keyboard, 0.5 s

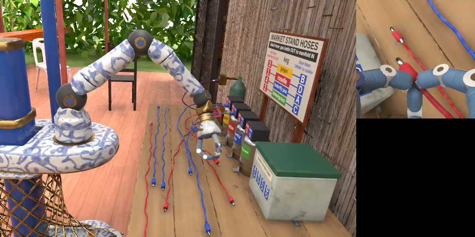R 178 505 914, 22 78 -58, -25 63 74, 8, tips 0 -13 131, 10 4 132, -12 5 132. Base. Camera 606, 3 36 93, 100 -7 0

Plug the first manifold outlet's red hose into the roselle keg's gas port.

> d3 r63 w123 q27 x8 thumb 0 5 -3 index -3 -2 -2 middle 3 -4 -3
